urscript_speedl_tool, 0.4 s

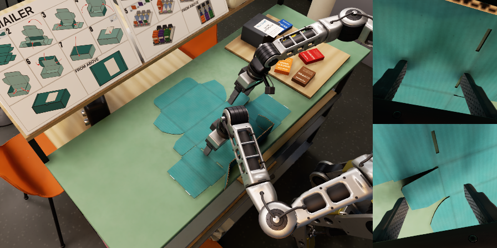R 191 883 764, -30 95 1, -72 -22 -65, 83. L 97 908 573, -18 97 18, -72 0 -69, 79. Base. Camera 925, 0 81 59, 100 0 0

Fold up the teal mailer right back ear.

speedl(in_tool([-0.002, 0.090, -0.012, -0.06, -0.08, 0.01]), a=5) # right
rq_move(69) # right
speedl(in_tool([0.000, 0.000, 0.000, 0.00, 0.00, 0.00]), a=5) # left
rq_move(70) # left
set_base([0.000, 0.001, 0.002])
